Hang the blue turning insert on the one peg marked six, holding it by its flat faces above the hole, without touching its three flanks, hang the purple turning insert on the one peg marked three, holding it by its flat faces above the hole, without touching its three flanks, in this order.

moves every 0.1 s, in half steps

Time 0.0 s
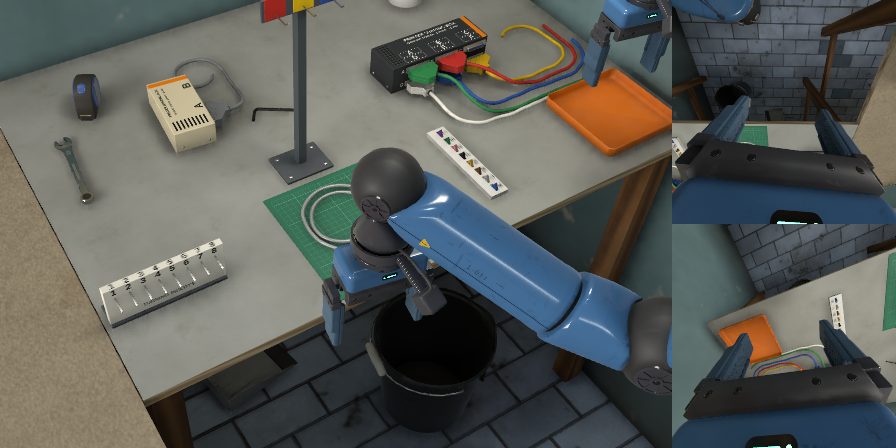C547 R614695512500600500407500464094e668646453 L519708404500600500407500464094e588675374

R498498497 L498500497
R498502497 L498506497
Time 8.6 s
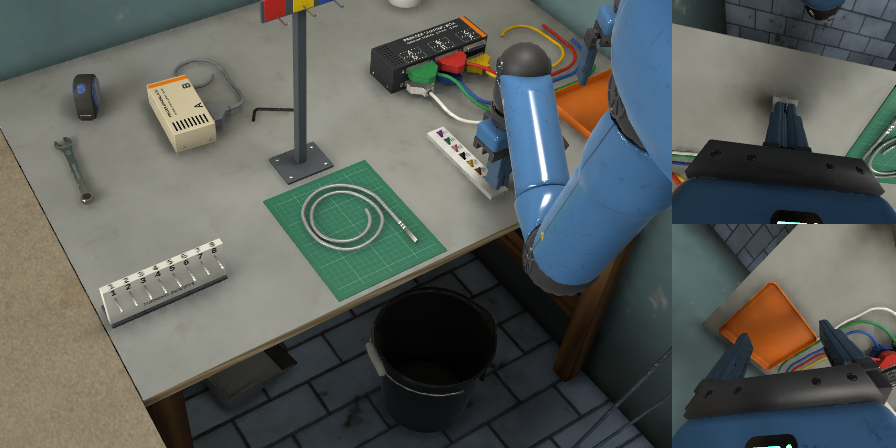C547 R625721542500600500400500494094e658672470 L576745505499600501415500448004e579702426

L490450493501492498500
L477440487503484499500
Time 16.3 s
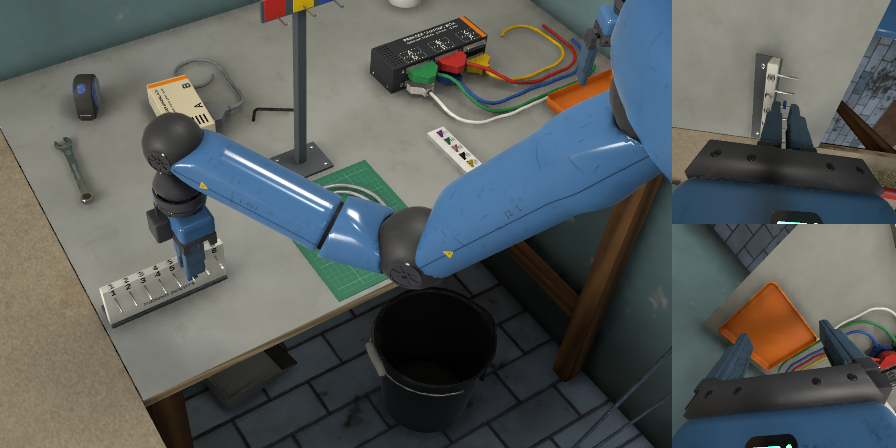C547 R625721542500600500400500494094e658672470 L458731446500600500552500414012e531689418

L545456544500518500500
L563470561502526504500
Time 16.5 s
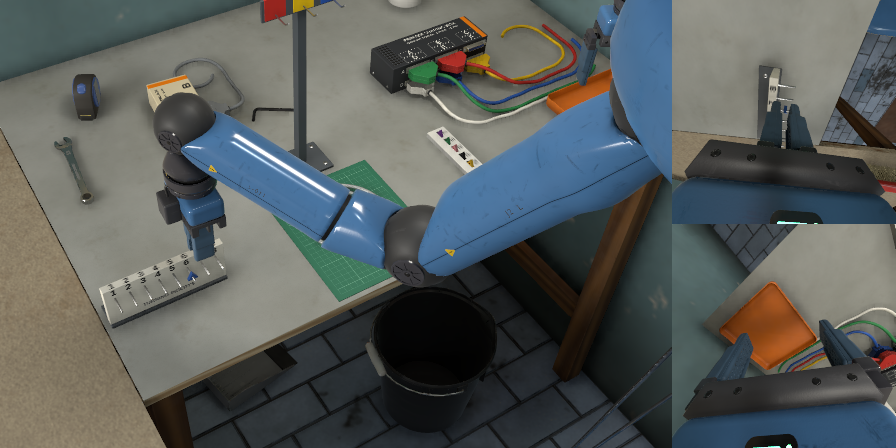C547 R625721542500600500400500494094e658672470 L461728449500600500548500412012e533690420

L571484571504532508500
L572494572505534511500
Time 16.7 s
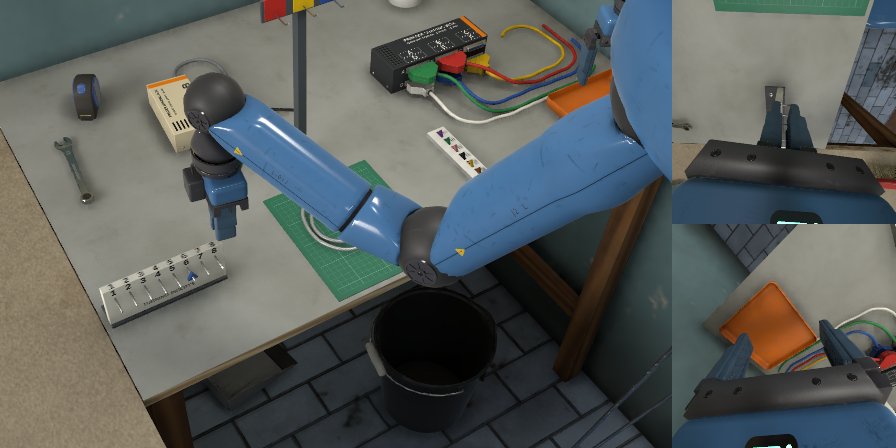C547 R625721542500600500400500494094e658672470 L470725458496600502535503406012e539692421

L572498572504534508500
L574500573504536505500
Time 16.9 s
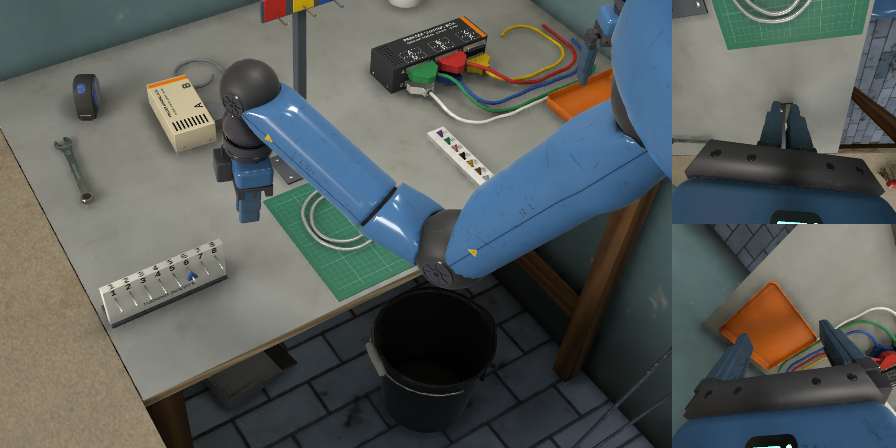C547 R625721542500600500400500494094e658672470 L478724466493600504522506403012e544695423

L574500573502536504500
L575500571501534503500
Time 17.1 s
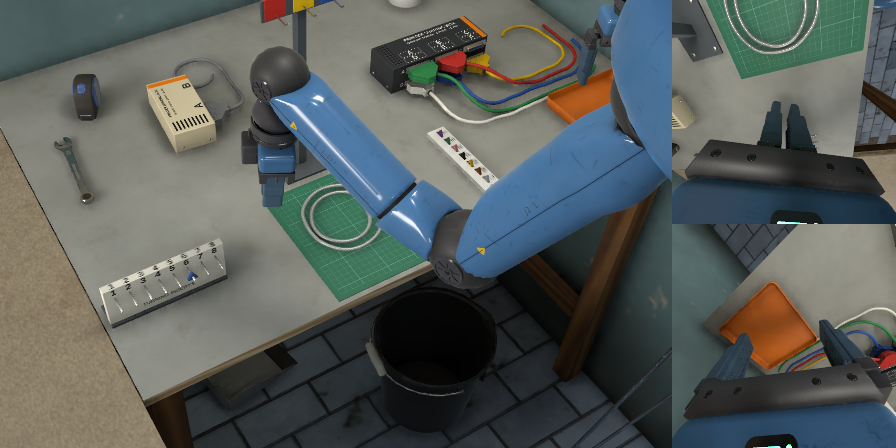C547 R625721542500600500400500494094e658672470 L486724474492600506509507401012e549696424

L575500571502534501500
L575500571500534500500
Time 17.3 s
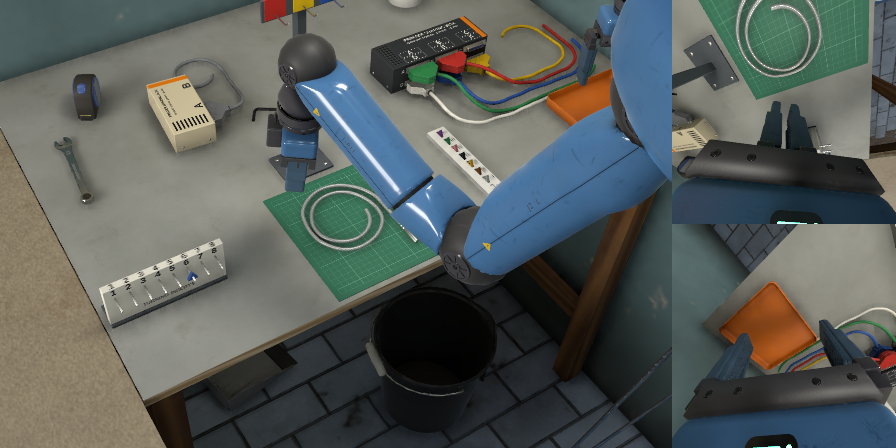C547 R625721542500600500400500494094e658672470 L493724480492599507499507400012e552697426

L575500571500534500500
L575498571498534499500
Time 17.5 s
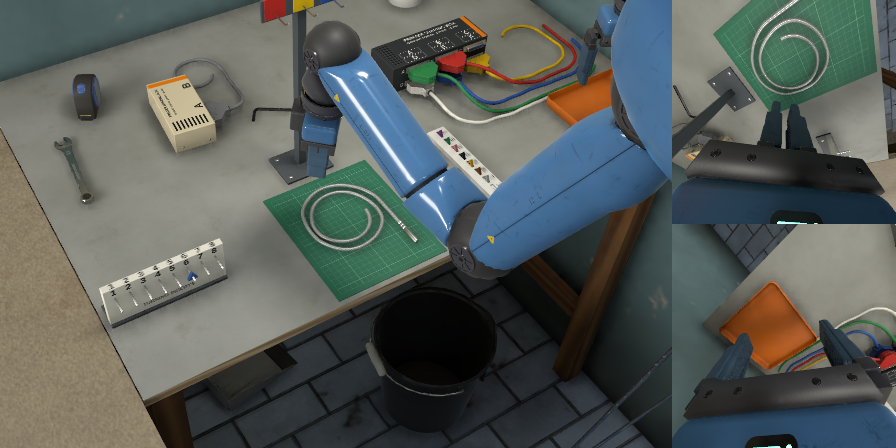C547 R625721542500600500400500494094e658672470 L503724490493599508483506402012e555697429

L574498569498534499500
L571500566497532498500
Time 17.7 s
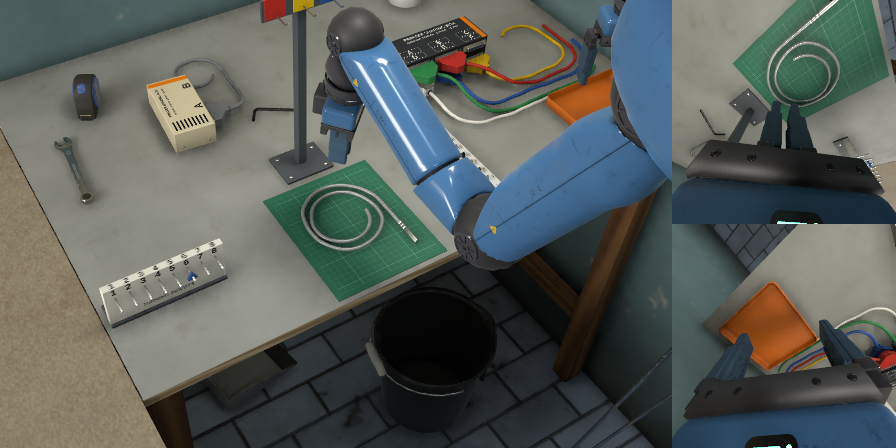C547 R625721542500600500400500494094e658672470 L512724498494600507470505405012e557696432

L568500564495532497500
L568498564495532497500
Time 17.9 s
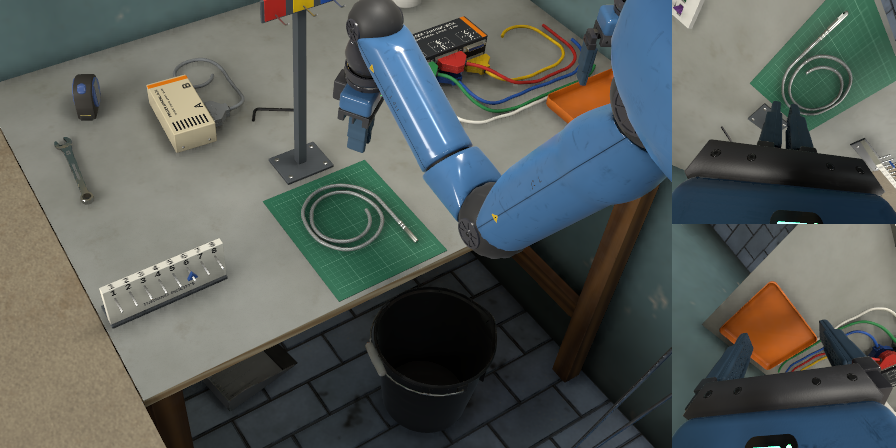C547 R625721542500600500400500494094e658672470 L519724505496600506458504409012e559695437

L571500564495532497500
L572500565493534496500
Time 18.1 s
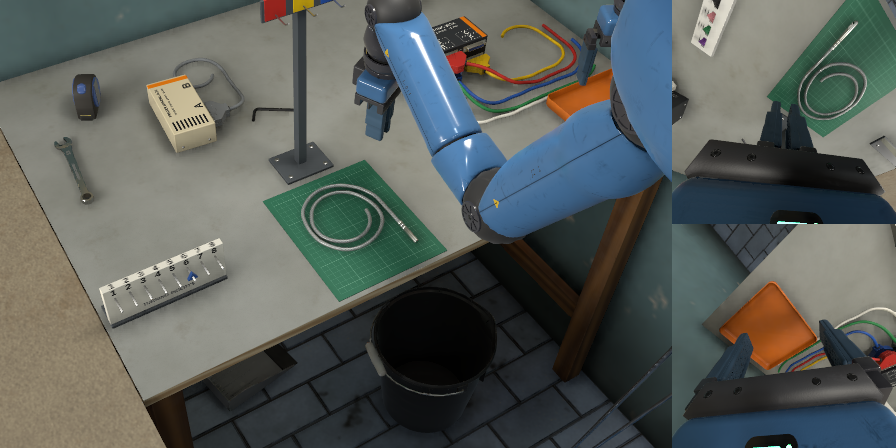C547 R625721542500600500400500494094e658672470 L525724510497600505450502413012e561693441

L574500566492534494500
L576506570495534497500
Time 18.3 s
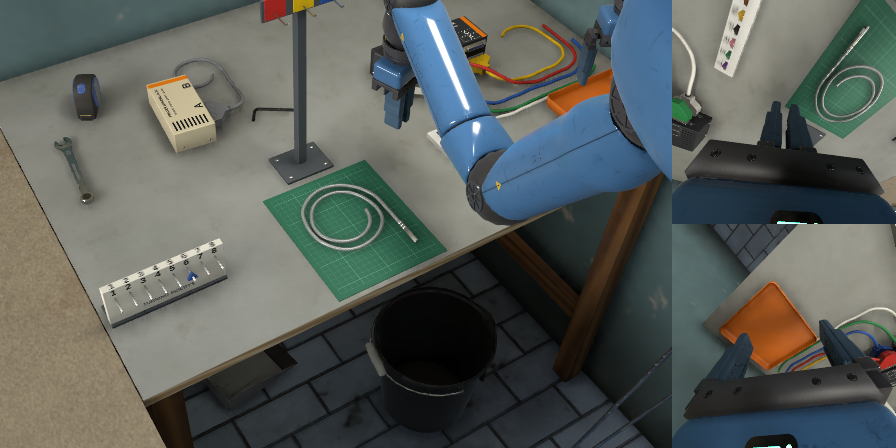C547 R625721542500600500400500494094e658672470 L535725519499600501437500422012e562690447

L573514570498534499500
L567524561500532500500
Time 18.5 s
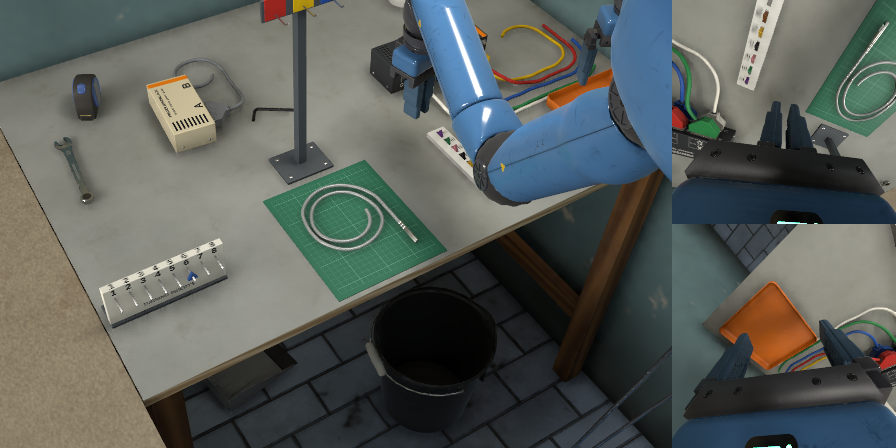C547 R625721542500600500400500494094e658672470 L543726527500600499427499431012e565687452

L558534553501530498500
L544542542503526499500
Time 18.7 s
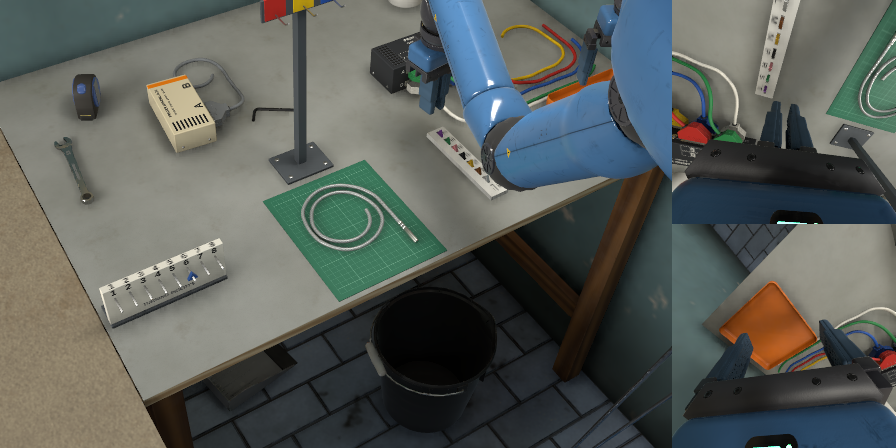C547 R625721542500600500400500494094e658672470 L550730533500600499420499440012e567684456

L531542530503520499500
L518536517
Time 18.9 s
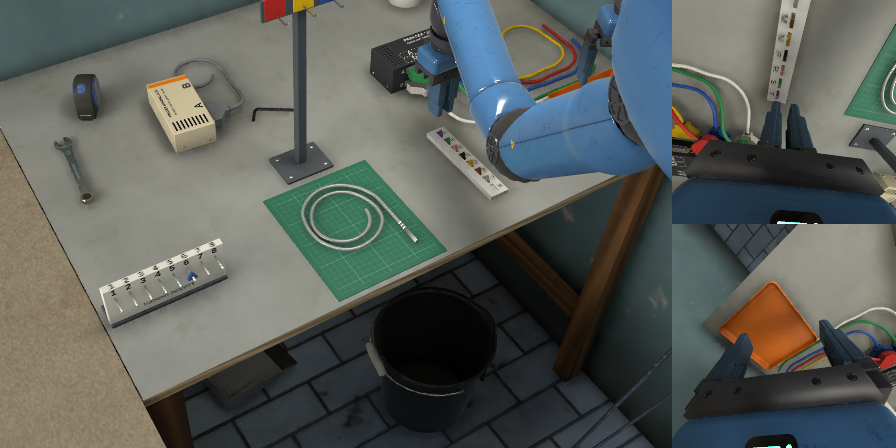C547 R625721542500600500400500494094e658672470 L553734536500600500416500446012e569683458

L509526511
L504514505
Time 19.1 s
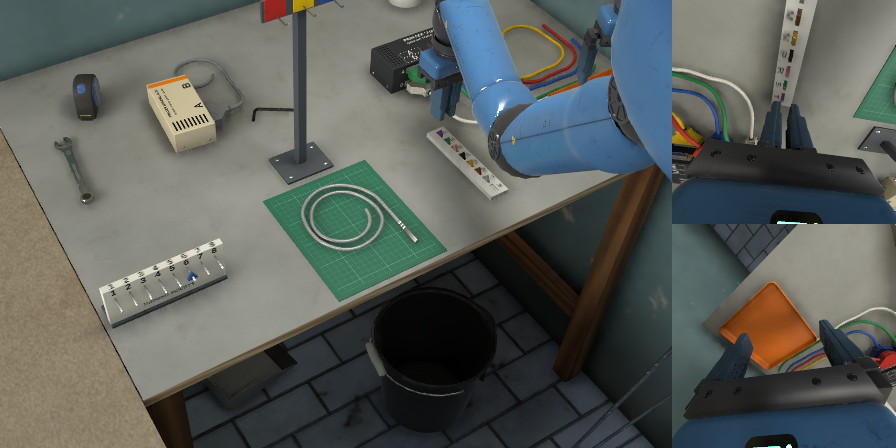C547 R625721542500600500400500494094e658672470 L555737537500600500415500448012e569682459

L502504501
L501500498500500500500
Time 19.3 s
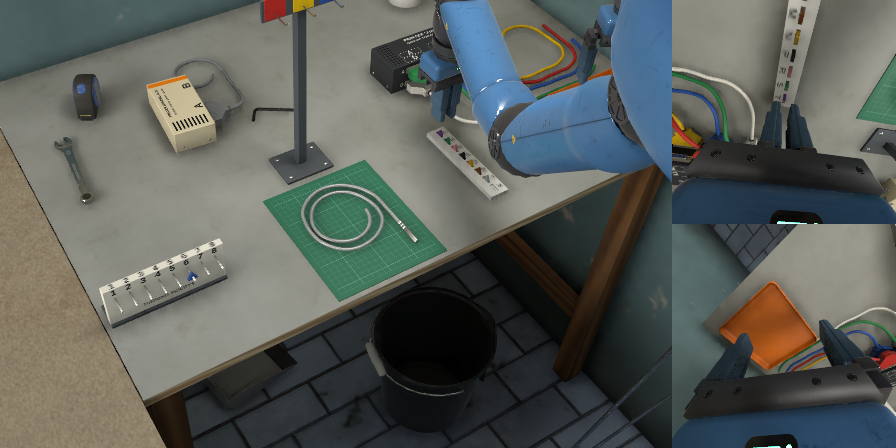C547 R625721542500600500400500494094e658672470 L555739538500600500415500448012e569682459

hold
L498502499500500500514
L498514499
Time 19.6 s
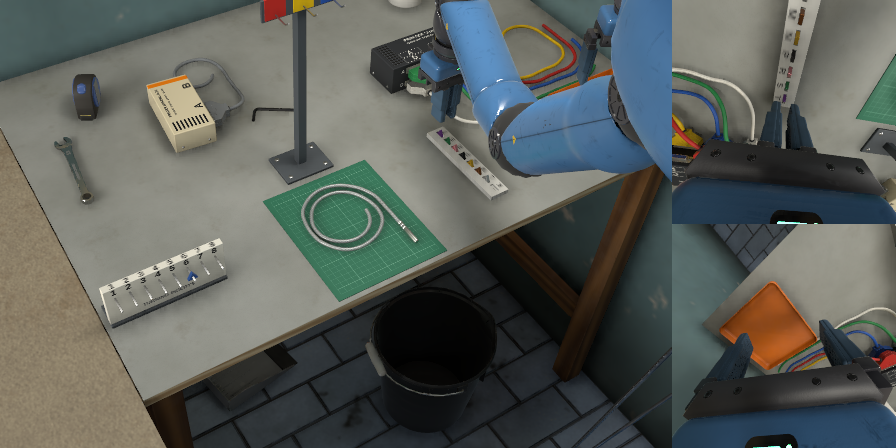C547 R625721542500600500400500494094e658672470 L555739538500600500415500448012e569682459

L501528498
L501532498
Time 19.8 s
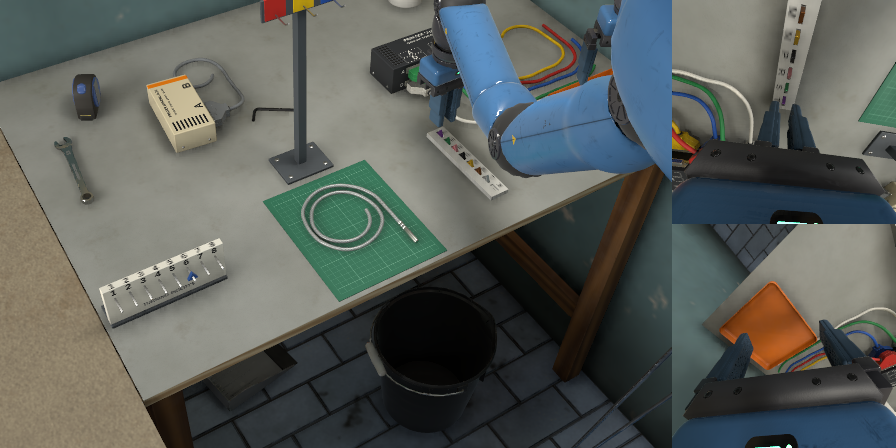C547 R625721542500600500400500494094e658672470 L555742538500600500415500448023e569682459

L501530498
L500524500
